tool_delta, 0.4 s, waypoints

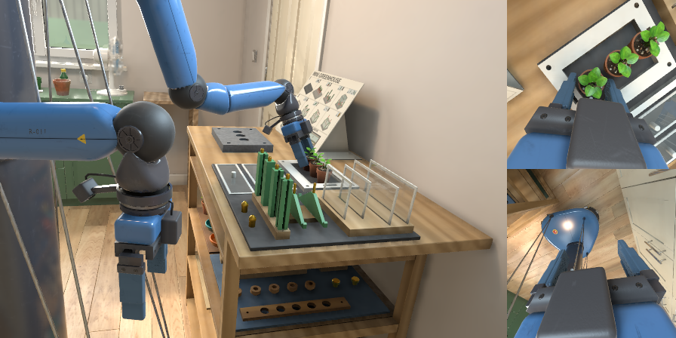R -125 348 466, 0 100 0, -5 0 -100, 94. L 194 353 1133, 43 87 -25, -51 0 -86, 56. Base. Camera 393, 3 33 94, 100 -8 0

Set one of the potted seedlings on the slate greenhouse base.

R500500500 L500499499500500500485 B500500500
